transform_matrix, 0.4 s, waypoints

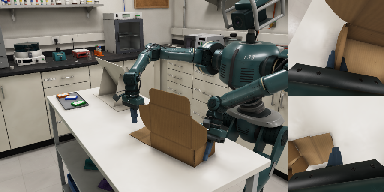R 537 -253 56, -2 4 -100, 12 -99 -4, 0. L 475 129 18, 40 6 -91, 14 -99 0, 9. Base. Camera 1144 684 555, -55 -77 -32, -81 59 -3
right matrix: 0.993 0.115 -0.017 0.537 0.116 -0.992 0.042 -0.253 -0.012 -0.044 -0.999 0.056; gripper: 0.000
left matrix: 0.905 0.143 0.400 0.475 0.130 -0.990 0.059 0.129 0.404 -0.001 -0.915 0.018; gripper: 0.009
base: 0.000 0.000 0.000

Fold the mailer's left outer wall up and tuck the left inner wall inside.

right matrix: 0.990 0.141 -0.010 0.538 0.142 -0.989 0.036 -0.255 -0.005 -0.037 -0.999 0.053; gripper: 0.003
left matrix: 0.907 0.146 0.394 0.475 0.130 -0.989 0.066 0.129 0.400 -0.008 -0.917 0.014; gripper: 0.002
